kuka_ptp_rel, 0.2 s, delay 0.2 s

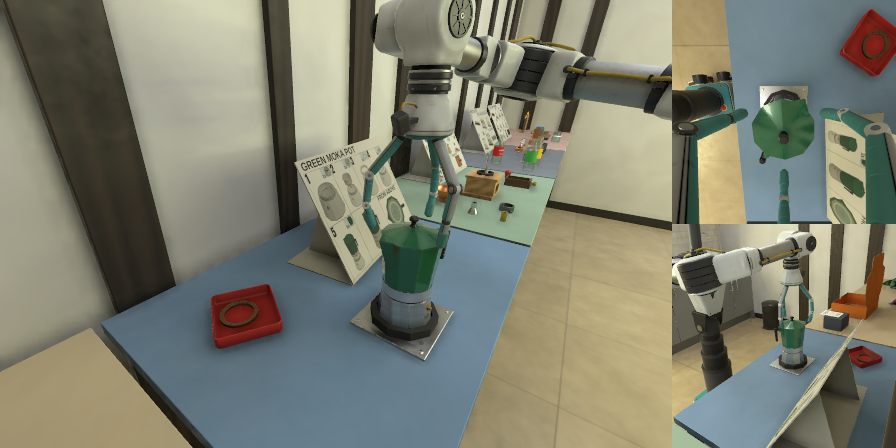R joints 103 30 -85 97 -83 98 -76, 500 -36 203, 0 0 -100, 80 -59 0, 123, tips 0 -68 199, 59 34 200, -59 34 200. Torso joints 286. Camera 373 439 419, 46 -78 -41, -86 -51 0

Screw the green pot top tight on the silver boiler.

PTP_REL {A1 -1.83, A2 0.28, A3 -0.09, A4 0.57, A5 -1.64, A6 -0.81, A7 -14.10}
GRIP(124.1)
